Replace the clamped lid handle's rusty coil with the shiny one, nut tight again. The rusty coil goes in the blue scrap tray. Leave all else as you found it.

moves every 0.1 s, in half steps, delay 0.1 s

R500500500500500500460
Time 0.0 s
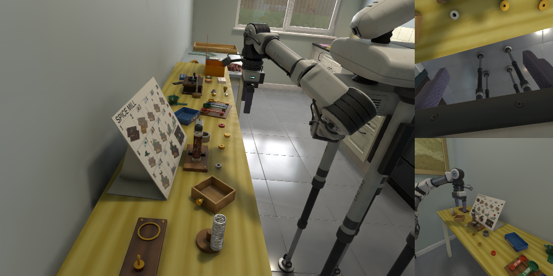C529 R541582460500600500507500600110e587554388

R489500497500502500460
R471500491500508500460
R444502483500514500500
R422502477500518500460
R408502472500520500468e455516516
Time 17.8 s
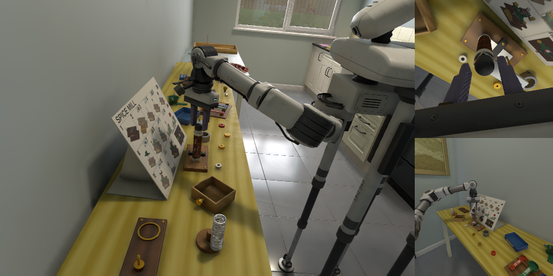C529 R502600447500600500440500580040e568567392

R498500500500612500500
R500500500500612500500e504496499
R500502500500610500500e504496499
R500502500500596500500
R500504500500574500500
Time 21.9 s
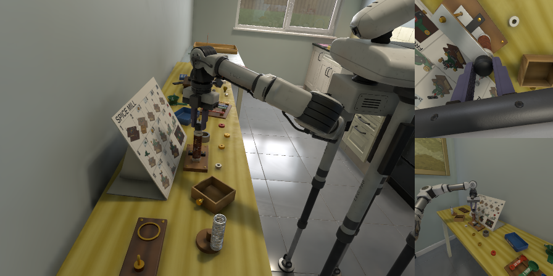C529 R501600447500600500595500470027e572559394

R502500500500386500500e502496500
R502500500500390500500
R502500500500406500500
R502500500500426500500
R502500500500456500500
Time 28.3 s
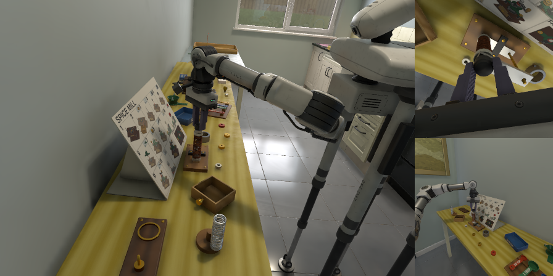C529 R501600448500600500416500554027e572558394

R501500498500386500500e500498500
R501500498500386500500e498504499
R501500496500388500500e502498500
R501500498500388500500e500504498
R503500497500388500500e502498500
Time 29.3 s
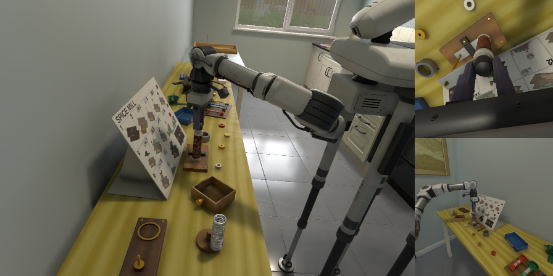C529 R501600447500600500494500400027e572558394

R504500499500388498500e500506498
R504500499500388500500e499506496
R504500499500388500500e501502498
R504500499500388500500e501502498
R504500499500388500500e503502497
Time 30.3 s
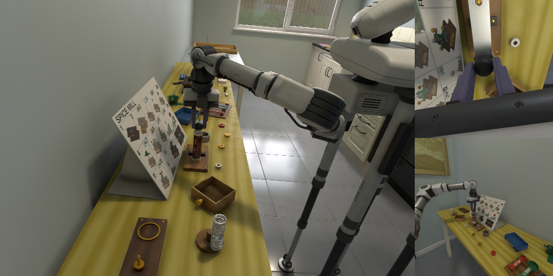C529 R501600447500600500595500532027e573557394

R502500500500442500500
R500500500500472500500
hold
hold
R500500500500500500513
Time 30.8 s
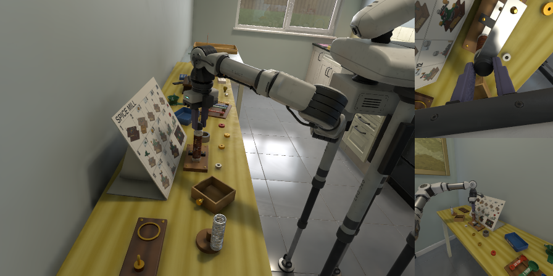C529 R501600447500600500577500564027e574555395

hold
hold
hold
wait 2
R500500500500506500500
R500498500500530500500
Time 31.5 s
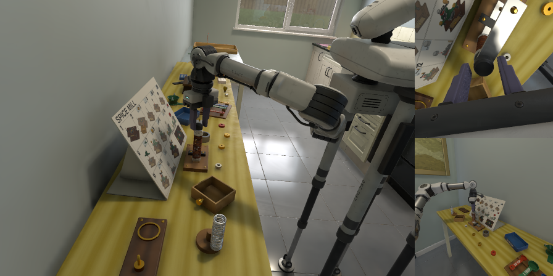C529 R501600447500600500577500563040e574555395

R500498500500558500500
R500498502500584500500e485534491
R500498500500602500500
R500498500500610500500
R500500500500612500500
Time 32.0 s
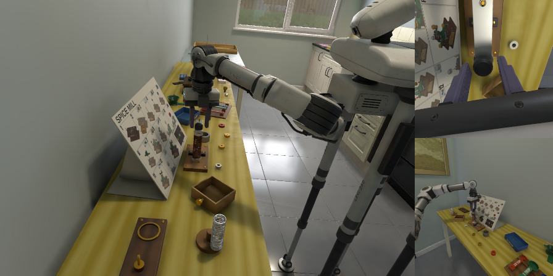C529 R501599447500600501600500500040e570563393

R500502502500614500500
R500500500500614500500e494512500
R500500500500612500500
R502500500500612500500e500498500
R500500500500612500500e502496500
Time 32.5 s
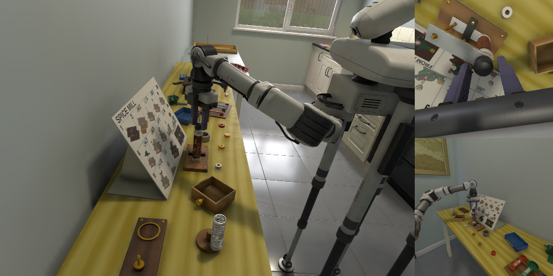C529 R502599447500600500541500409040e568567392

R500500500500612500500e498500500
R500500500500612500500e500496502
R500500500500614500500
R500500500500614500500e502498500
R500500500500612500500
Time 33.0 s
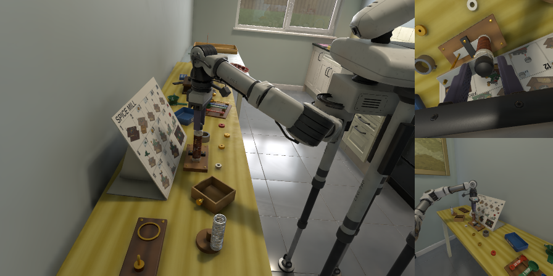C529 R502599447500600500450500413040e568567392

R500500500500612500500e502496500
R500502500502612500500e502498500
R500500498500612500500e500502500
R500500500500612500500e500498502
R498500500500614500500
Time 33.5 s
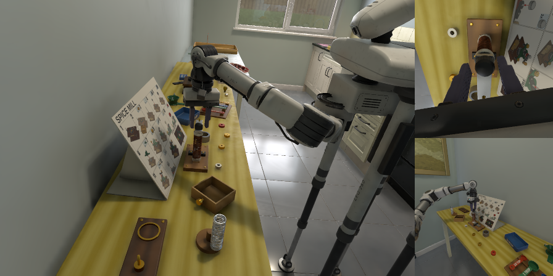C529 R502599447500600500400500499040e568567392

R500498500500612500500e500498500
R500500500500612500500e500498500
R500500500500612500500e502492501
R500500500500614498500e502498500
R500500500500612500500e496504501
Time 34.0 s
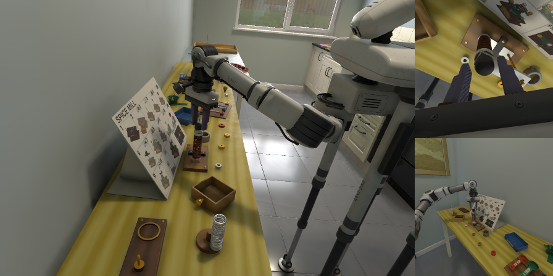C529 R501599447500600500458500591040e568567392

R500502500500612500500e500500500
R500502500500610500500
R500500500500596500500
R500502500500576500500
R500502500500542500500
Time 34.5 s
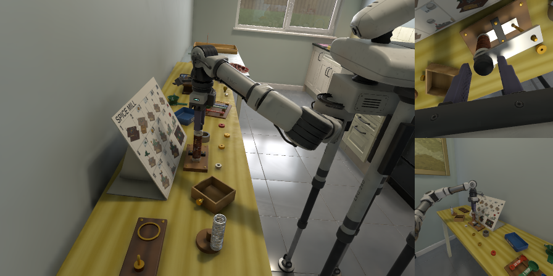C529 R501600447500600500540500592040e567571392

R500500502500514500500
hold
R500502500500500500460
hold
hold
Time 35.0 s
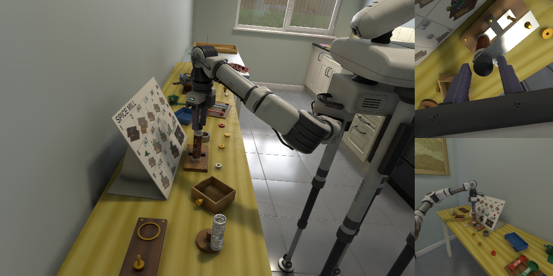C529 R501600447500600500551500586040e567571392

hold
hold
hold
hold
hold
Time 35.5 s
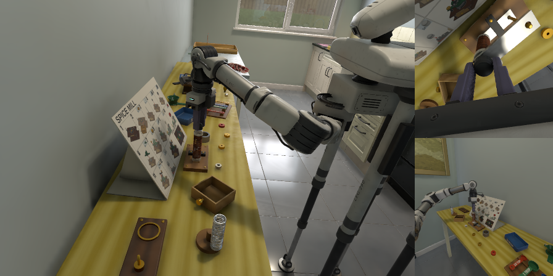C529 R501600447500600500551500586027e567571392

R500498500500472500500
R500498500500440500500e511476501
R500498500500412500500
R500498500500396500500
R500498500500390500500
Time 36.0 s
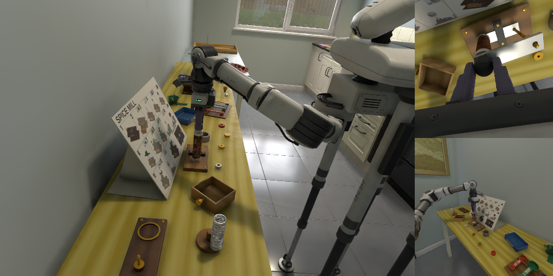C529 R501600447500600500484500599027e569566392

R500498498500388500500
R500498498500388500500e517458510
R500498498498388500500e510472508
R501498498498388500500e505488503
R501498498500386500500e500500500
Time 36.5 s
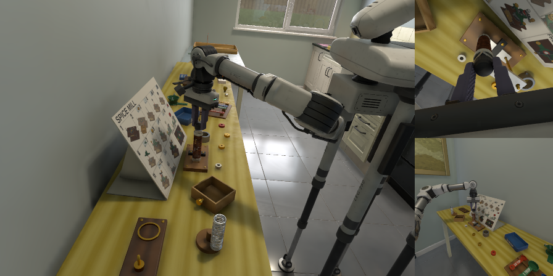C529 R501600448500600500412500547027e572559394

R501498498500386500500e500498502
R501498498500388500500e498502500
R501498498500388500500e500498500
R503498497500388500500e500500500
R503498497500388500500e502498500
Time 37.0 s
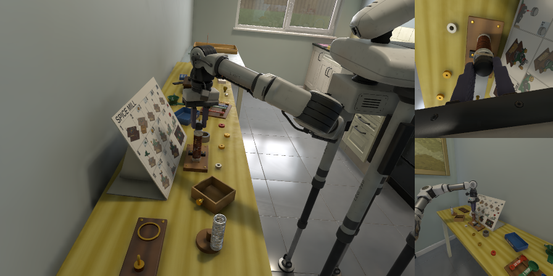C529 R501600448500600500421500439027e572559394

R503498497500388498500e500502498
R503498497500386498500e502498500
R503498497500386500500e502500500
R503498497500388500500e502500500
R504498499500388498500e500504498
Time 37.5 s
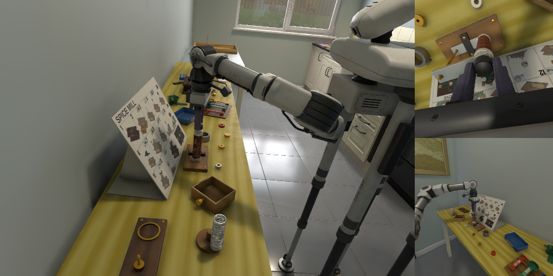C529 R501600447500600500503500400027e572559394

R504498499500388500500e502498500
R504498499500388500500e501502498
R504498499500388500500e502500500
R504498499500388500500e501502498
R504498499500388500500e502498500
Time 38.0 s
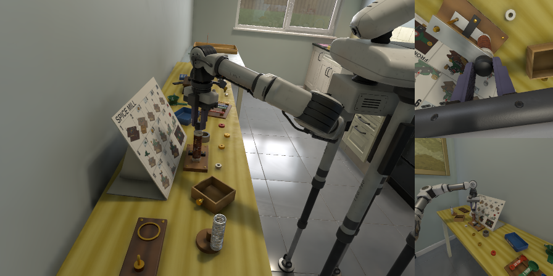C529 R501600447500600500587500452027e572559394

R502498501500388500500e502498500
R502498501500388500500e502498500
R502498500500390500500
R502498500500404500500
R502498500500426500500
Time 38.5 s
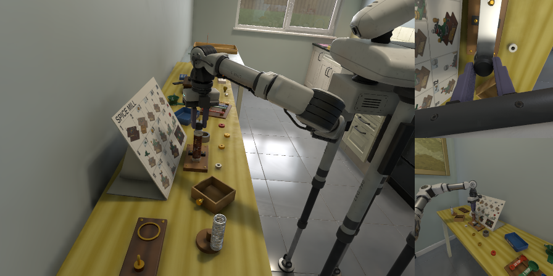C529 R501599447500600500589500547027e574555395

R500494500500458500500
R500492500500484500500
R500492500
hold
hold
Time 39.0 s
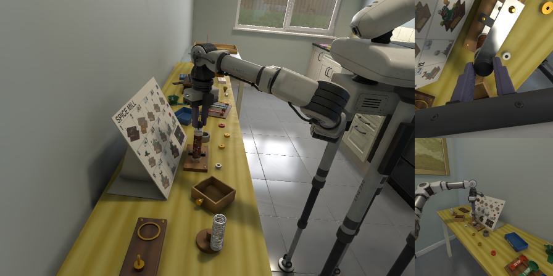C529 R501598447500600500578500563027e575552396

hold
R500484500
R504470499500504500500
R522470488500516500500e516500490
R542482477500530500500
R563492463500544500500
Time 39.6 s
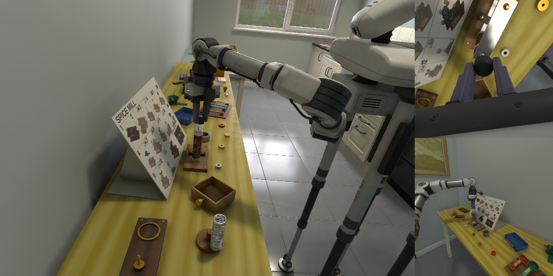C529 R506593445499600500585500553027e579552393

R579498455500556500500
R588506450500564498500
R587518451500564498500e567552448
R567548462500550498500e554562453
R545578474501532498500e538564463
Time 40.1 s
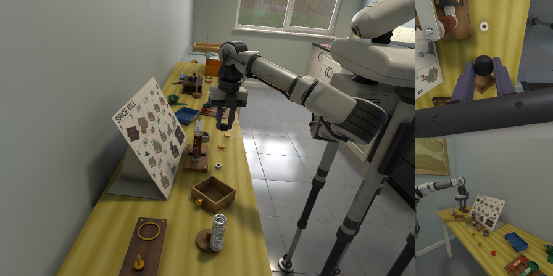C529 R527597433499600500600501504027e596563380

R524598488501516498500e522560472
R507602496e509556479
R502604500
R500602500
R500586502
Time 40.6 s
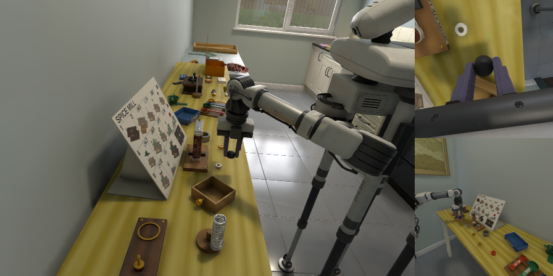C529 R530625431500600501600500497027e599578374

R500568502
R500546500
R500530498
R500522500
R500518500
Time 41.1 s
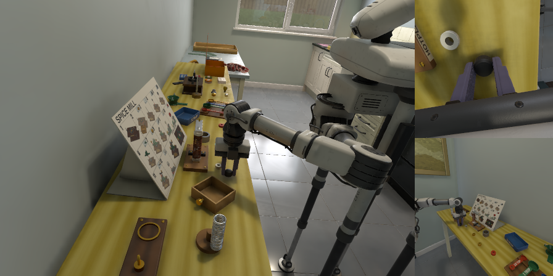C529 R529636431500600501600500497027e599583373

R502512500
hold
hold
R502512500498502500523
hold
R502512500500500498500
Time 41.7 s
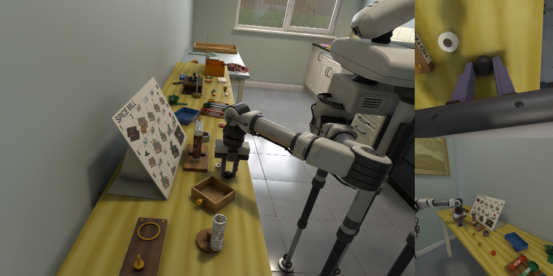C529 R529637431499600500600501496027e599583373

hold
hold
hold
R496504501
hold
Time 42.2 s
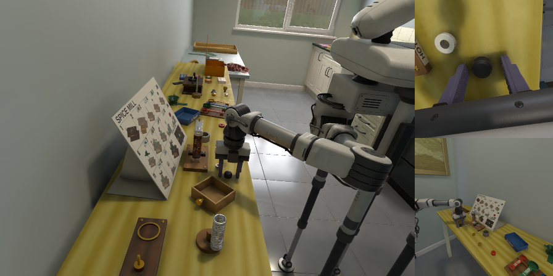C529 R530638431500600500600500497049e599584373

R496494501
R496474501
R498444500e500480502
R500418500
R500404500
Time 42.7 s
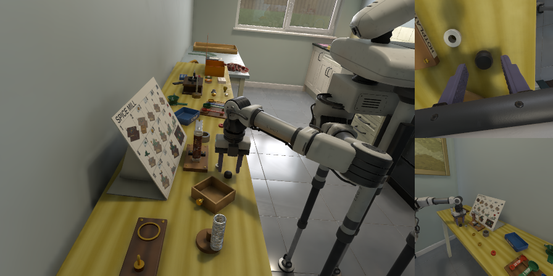C529 R529625431500600500600500497050e599579374

R500398500500500500500
R497398503
R490400509
R473412523e463456526
R453432543
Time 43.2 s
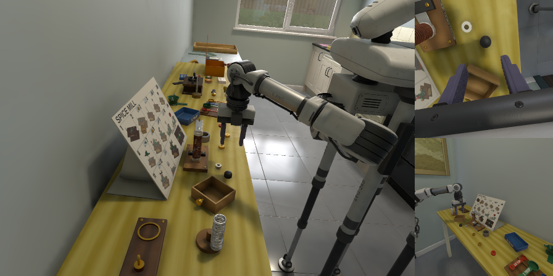C529 R526599435500600501600500497050e595566379

R435458560
R427482568
R425496569
R428502566
R438502557
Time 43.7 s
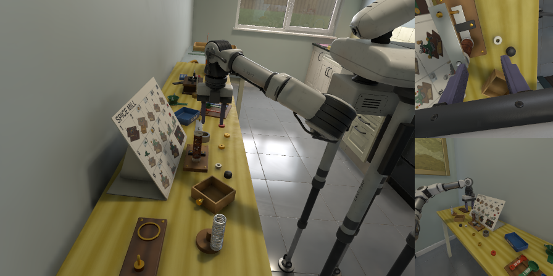C529 R509595451501600500600499496050e574558393

R454502545
R472500526
R488500511
hold
hold
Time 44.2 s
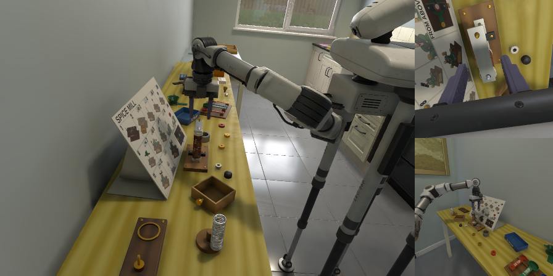C529 R502595457500600501600500496050e567558398

hold
R500512498
R500526498
R498536500e496520491
R498540500e496522491
R500536500e498518492
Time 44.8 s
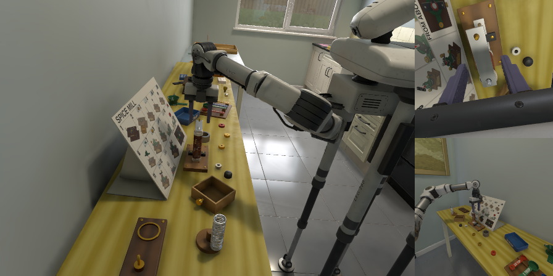C529 R502601457500600501600500496050e566561397

R502528500e499514494
R500514500
hold
R500500500
R500500500500500500460
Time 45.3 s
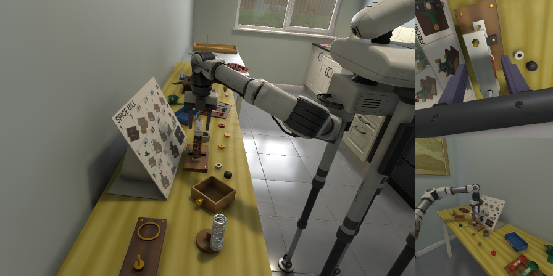C529 R502606457500600501600500496050e566563396

R500500500500500500460
R500500500500500500460
hold
R500500500500500500460
R500500500500500500471
hold
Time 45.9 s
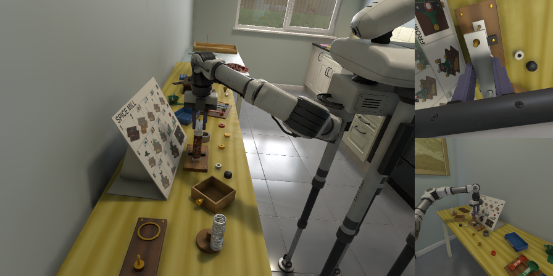C529 R502606457500600501600500496024e566563396

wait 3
R500488500
R500474500
R500454500
R502442500
R517442502
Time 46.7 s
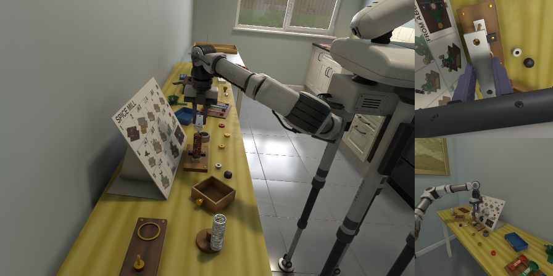C529 R502597457500600501600500497024e567559398

R540452502
R569472505
R592492505
R601508507498500500500e553502464
R597524506
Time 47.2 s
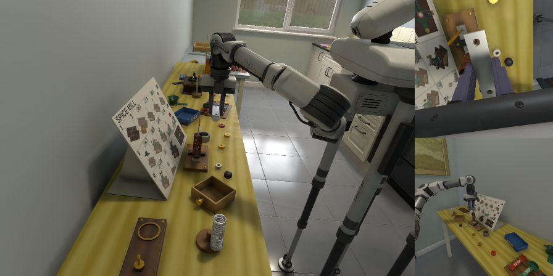C529 R523592459499600500600501496024e578555392

R573556504495500497500
R546584501493500498500
R520600499491500498500
R508602498490500501500
R502602500490500501500e477526498
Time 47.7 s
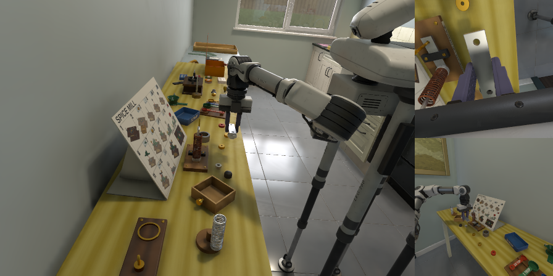C529 R532616459500600492600500497024e581560388

R501600498490500501500e473528501
R501586498492500500500e478524502
R501568498494500501500
R500546500496500501500
R500528500
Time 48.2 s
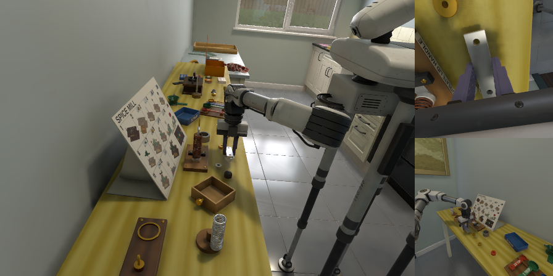C529 R532635458500599486600500497024e576566388

R500520500
R500518500
R500512500
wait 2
R500506500500500500526
hold
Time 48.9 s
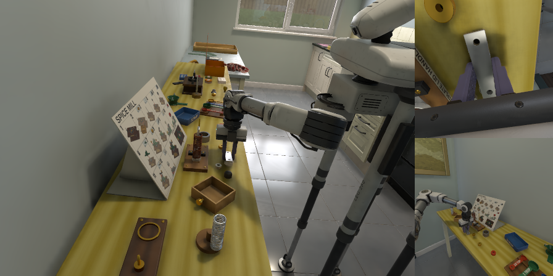C529 R532637458499599486600500497024e575567388

hold
hold
hold
hold
R500492500
R498474500502500500500
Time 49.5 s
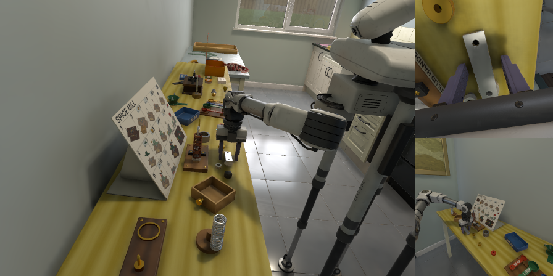C529 R532638458499599486600500497050e575567388

R498450500504500499500
R500428502508500500500
R500412502510500499500e525482494
R500404502508500500500e522480496
R496402501508500500500
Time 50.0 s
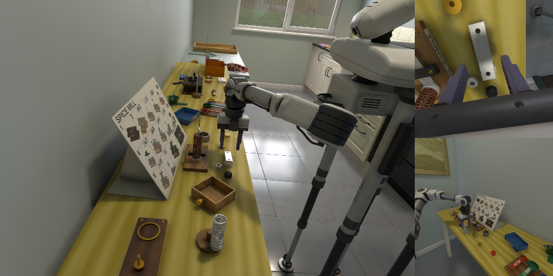C529 R532618459499600493600500496050e581562387

R492404500510500499500
R478410495510500499500
R457422484506500499500
R434446476504500499500
R418472469e465506515
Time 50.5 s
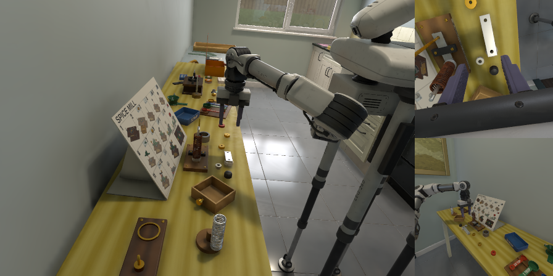C529 R525597457500600499600500496050e581557389

R412490465
R415498466
R427502471
R445502479
R465502486
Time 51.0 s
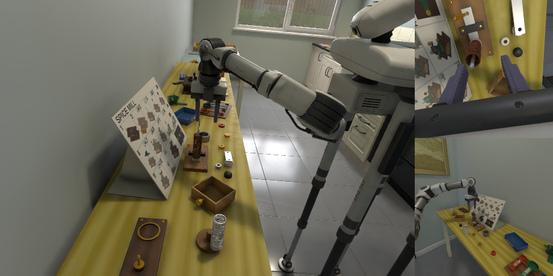C529 R504594448501600500600499496050e571559394

hold
hold
hold
R500520500
R500542500
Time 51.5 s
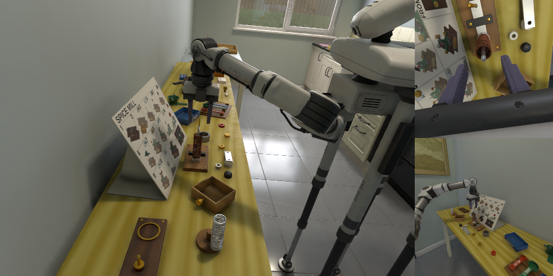C529 R501595447500600500600500496050e571560394

R500560500
R500568502
R500562500
R500546500
R500524500
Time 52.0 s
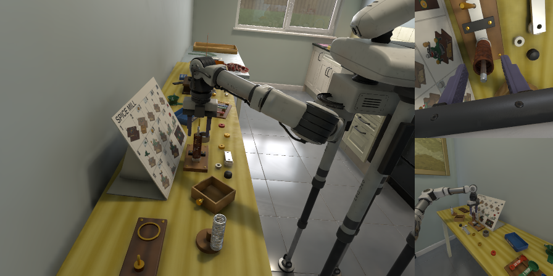C529 R501610447500600500600500496050e570566391

hold
hold
R500500500500500500460
R500500500500500500460
R500500500500500500460
R500500500500500500460
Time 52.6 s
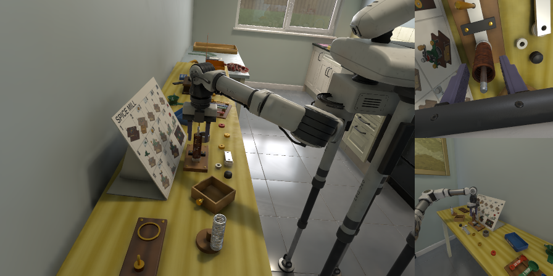C529 R501612447500600500600500496031e570566391

R500500500500500500468
hold
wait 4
R500480500e500502500
R500456500e500488506
R500430500
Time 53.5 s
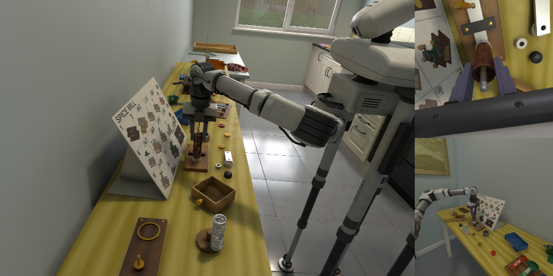C529 R501610447500600500600500496030e570566391

R500410500
R500398500
R499396502
R498398509
R497408521
